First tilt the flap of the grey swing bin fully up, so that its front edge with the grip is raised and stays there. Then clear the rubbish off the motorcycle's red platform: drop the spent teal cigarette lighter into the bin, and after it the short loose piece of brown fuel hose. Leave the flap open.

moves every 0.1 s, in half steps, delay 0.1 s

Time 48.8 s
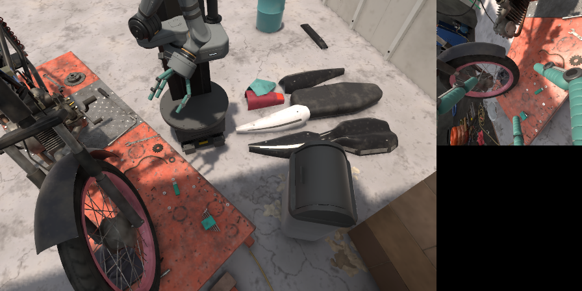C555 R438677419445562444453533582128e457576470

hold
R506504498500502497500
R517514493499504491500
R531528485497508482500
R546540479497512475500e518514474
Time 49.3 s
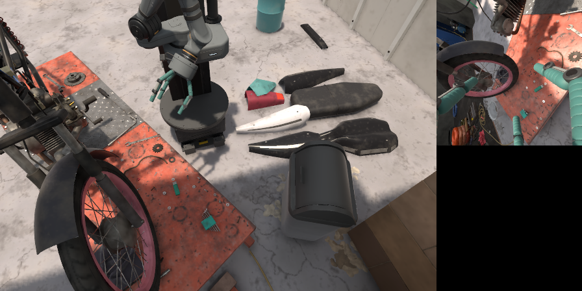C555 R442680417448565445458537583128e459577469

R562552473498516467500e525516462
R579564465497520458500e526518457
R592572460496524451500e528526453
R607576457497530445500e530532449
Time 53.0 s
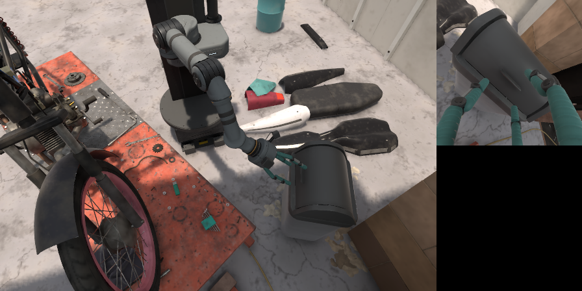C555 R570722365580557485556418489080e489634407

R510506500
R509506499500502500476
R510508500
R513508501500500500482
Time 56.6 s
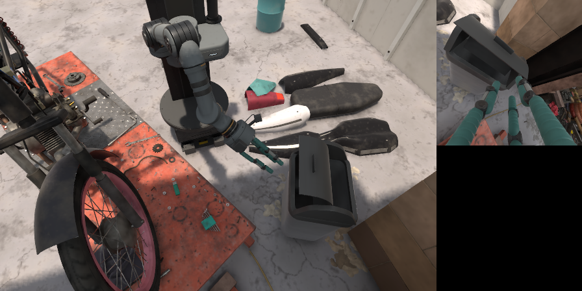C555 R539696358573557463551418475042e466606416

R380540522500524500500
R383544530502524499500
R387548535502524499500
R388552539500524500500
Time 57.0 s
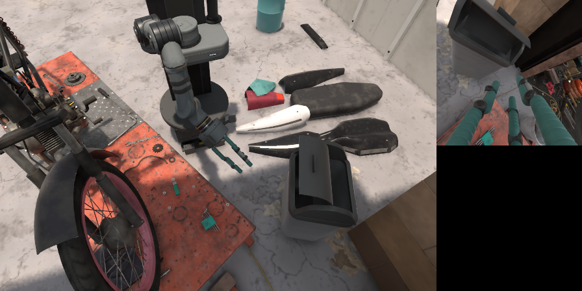C555 R513705363566557450545418466044e454608421

R390554543500524500500
R394556547502524499503
R396562548502526499500
R399566548501526502500
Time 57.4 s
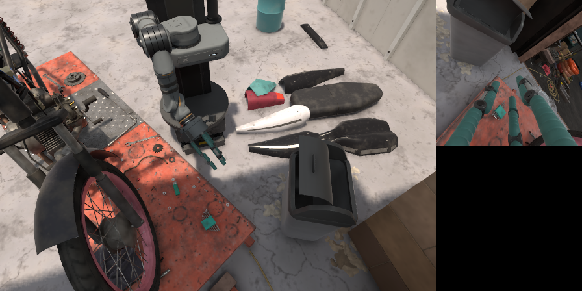C555 R489717373555557439538418458047e445616425

R402570546501528502500
R404574542502528499500
R405578539502530499500
R406584531500530500500
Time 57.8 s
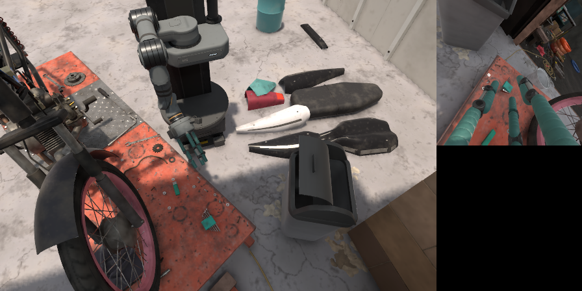C555 R468733382541557429528418450047e439631428

R409588524500530500500
R407592515500532500500
R411592507500530500500
R416590497501528502500
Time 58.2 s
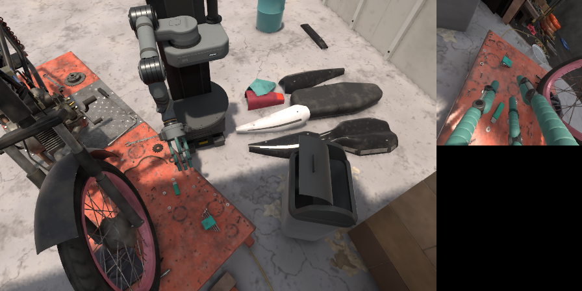C555 R449752386525557421517418446047e432652432

R425588488501526502500
R446580480501520502500
R466570473501514502500
R485556469
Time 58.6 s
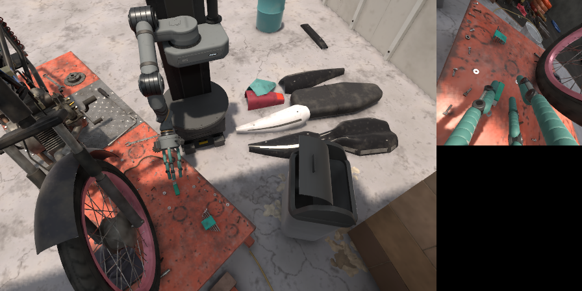C555 R436770382513557419509418444047e427669435

R499544471
R504530478
R504518485
R503508493
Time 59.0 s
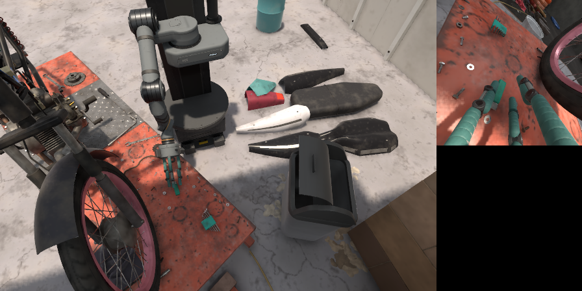C555 R436777378512557419508418444047e427675435

hold
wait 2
R502502499
R502506499
R502510499
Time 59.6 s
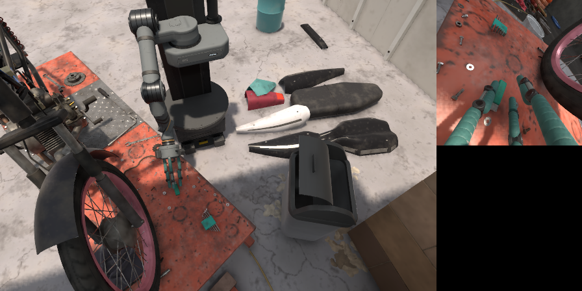C555 R436777377512557419509418444047e427676435

R501510502
R501510502
R500510500502502499500
R500510500
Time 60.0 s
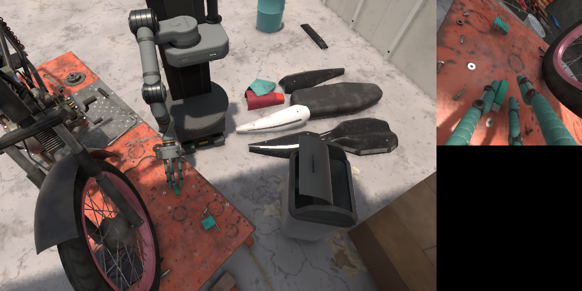C555 R436780377512557419508418443047e428678435

R502510499
R500510500
R500510500
R500510500
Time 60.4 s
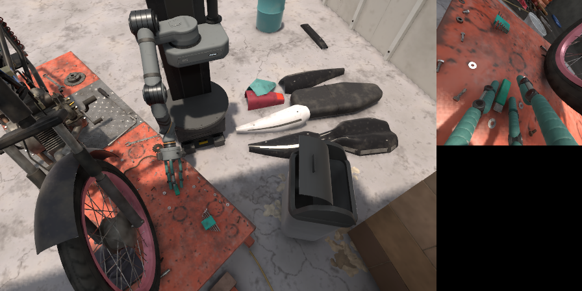C555 R437782377512558419508418443047e428680436

R501510502
R500500500
hold
hold
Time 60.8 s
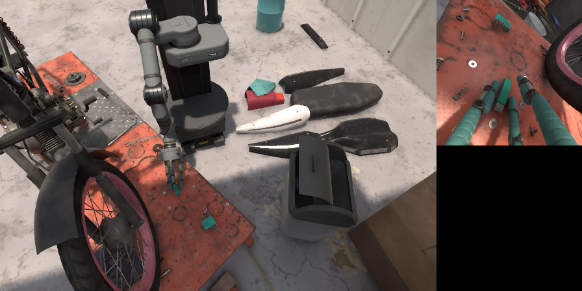C555 R437782377512558419508418443047e428680436

R501500502
hold
hold
R498502501500500500492
R500502503
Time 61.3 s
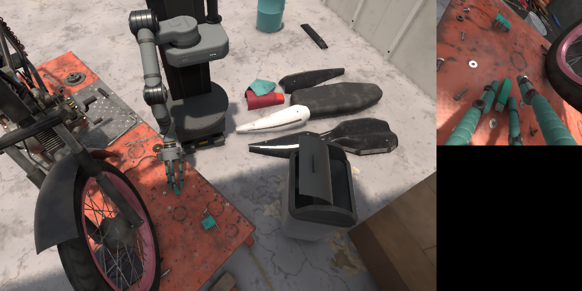C555 R437782377512557419508418443046e428681436

R500504503500500500480
R500504503
R500504503
hold
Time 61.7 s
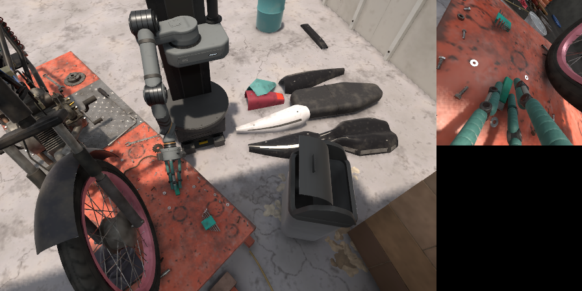C555 R436783378512557419508418443029e428681437

hold
hold
R499494506501500502506
R500482510
R501460512500500500500
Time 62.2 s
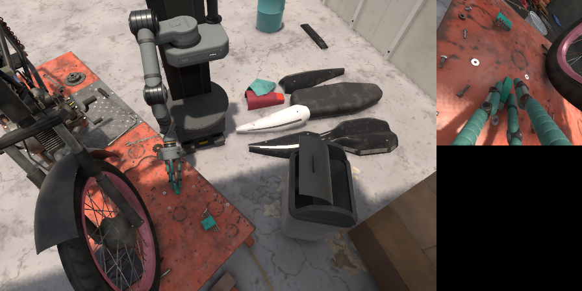C555 R436781379511558419508418443029e428679436

R505442514
R514422509
R528410504500502500500
R543400494500504500500
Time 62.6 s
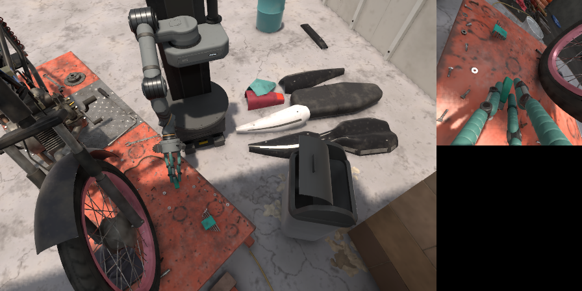C555 R439766381511558420508419442029e433664432

R555394485500506500500
R564392479500506500500
R570394477500506500500
R572396477
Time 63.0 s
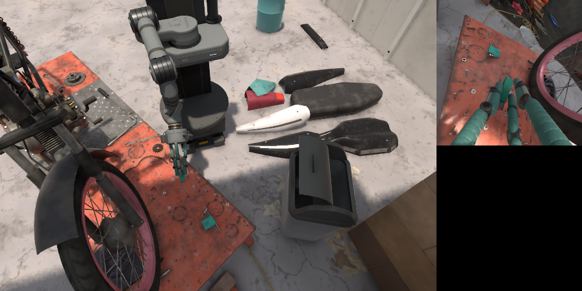C555 R452744378508559420506419441029e448641431

R577396477500504500500
R580400477
R582404477
R586408475
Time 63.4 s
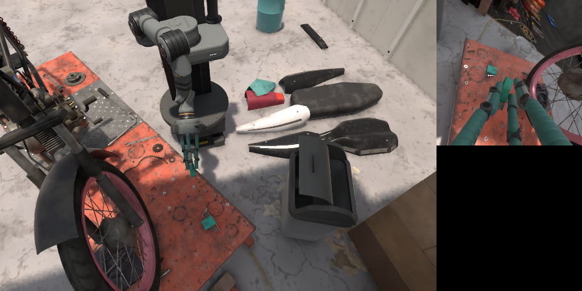C555 R469722373506559420504420441029e461619435

R590414474500500500500
R594420474501498502500
R599424473501496502500
R605430471500494500500
